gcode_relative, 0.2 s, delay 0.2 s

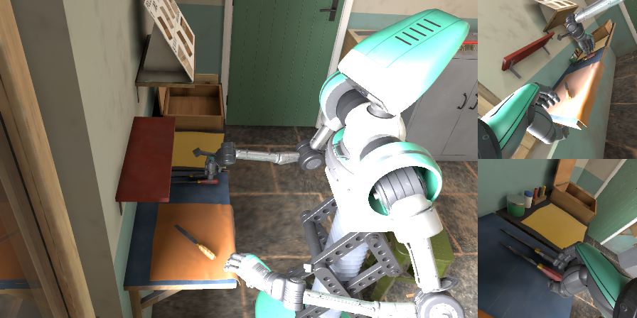R 460 -274 46, 19 2 -98, 10 -100 0, 30, tips 15 25 125, 21 70 126, 4 69 125, -13 69 121, -28 72 109. L 362 191 74, 31 -36 -88, -57 67 -47, 54, tips 14 -12 124, 21 -81 125, 4 -82 125, -13 -82 122, -27 -85 109. Base. Camera 488 904 1063, -9 -78 -62, -100 6 7

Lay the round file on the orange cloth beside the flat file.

T1 G91 G1 X0.2 Y0.1 Z-11.0 A0.0 B0.0 C0.0 S29.5
T2 G91 G1 X0.0 Y0.0 Z0.0 A0.0 B0.0 C0.0 S54.7
